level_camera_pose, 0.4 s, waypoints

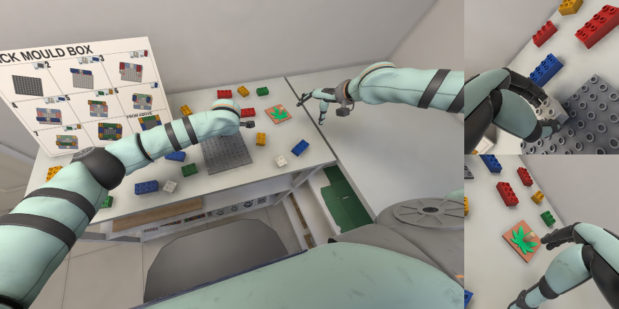R 282 422 403, 0 100 -1, -54 1 84, 81, tips 13 -10 103, 20 89 104, 6 89 105. L -26 494 375, 0 100 1, 32 1 -95, 25, tips 14 -21 104, 18 -60 105, 5 -59 105. Base. Head -15 53. Camera 529, 3 87 48, 100 -4 0
R571606351500600499446501584081t500500500i500500500m500500500 L494624344500600501532501405025t500500500i500500500m500500500 B500500500 E500500

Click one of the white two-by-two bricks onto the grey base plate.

L493623344500600501532501405011t502472489i499515495m500514495
